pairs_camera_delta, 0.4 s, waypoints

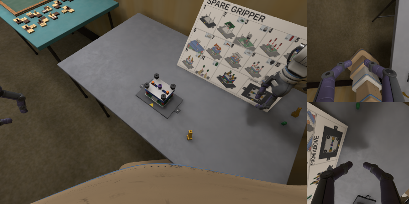R 416 -4 577, -1 50 86, -31 82 -48, 25, tips 0 -21 146, 0 21 146. L -420 39 442, 0 50 87, 67 -64 37, 29, tips 0 23 146, 0 -22 146. Base. Head -5 60. Camera 622, 0 -50 -87

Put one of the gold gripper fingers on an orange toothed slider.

R: position x=+156 y=+9 z=+15 rotation rx=+0.4 ry=+7.2 rz=+11.9 grip=-1 thumb thumb_x=+0 thumb_y=+0 thumb_z=+0 index index_x=+0 index_y=+0 index_z=+0 | L: position x=+0 y=+0 z=+0 rotation rx=+0.0 ry=-0.1 rz=+0.0 grip=+1 thumb thumb_x=+0 thumb_y=+0 thumb_z=+0 index index_x=+0 index_y=+0 index_z=+0 | base forward=+0 left=+0 turn_left=+0.0
